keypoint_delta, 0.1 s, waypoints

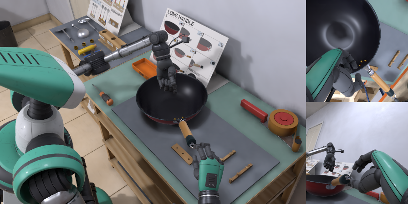R 79 773 580, -18 31 93, 32 -88 36, 24, tips 15 28 124, 23 66 126, 6 67 125, -10 40 66, -22 39 59. L 26 766 874, 16 37 -91, -5 -92 -39, 5, tips 18 -32 107, 18 -62 108, 6 -44 74, -10 -41 66, -21 -39 60. Base. Camera 952, -5 68 73, 100 8 0

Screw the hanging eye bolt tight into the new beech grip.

R495507517503505499498494502t500500500r500500500l500500499 L499500500502496498502504502t499501500i500499500m500500500r500501500l500500500 B500500500
